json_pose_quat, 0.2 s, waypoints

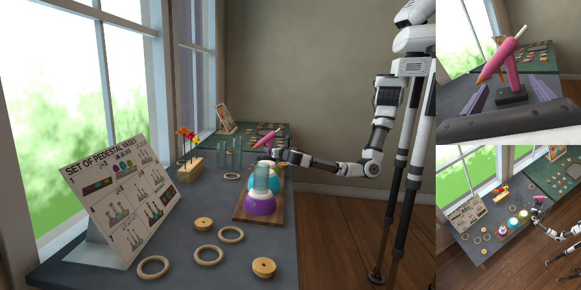R 753 135 873, 63 -77 -7, -77 -63 0, 85. Base. Camera 425 1489 1255, 43 -87 -26, -90 -44 0
{"arm": {"position": [0.753, 0.135, 0.873], "rotation": [0.292, 0.661, -0.313, 0.616], "gripper": 0.085}, "base": [0.000, 0.000, 0.000]}

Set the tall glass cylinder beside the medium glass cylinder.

{"arm": {"position": [0.761, 0.126, 0.868], "rotation": [0.291, 0.662, -0.313, 0.616], "gripper": 0.069}}
